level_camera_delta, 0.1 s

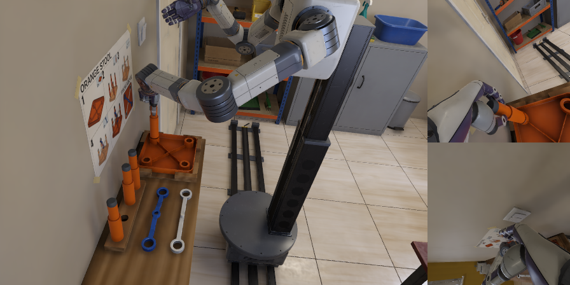R -96 295 1146, -3 -14 -99, -90 43 -3, 96, tips 15 -12 123, 21 106 124, 4 106 125, -13 107 122, -28 104 102. L -175 660 1011, 0 100 -1, 20 -1 -98, 20, tips 15 -29 124, 24 -64 125, 6 -63 125, -10 -42 57, -22 -41 51. Base. Camera 839, 6 62 78, 99 -10 0

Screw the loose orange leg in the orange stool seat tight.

R500500500 L500501500501521500485t500489497i499508498m500507498r500499499l500499499 B500500500
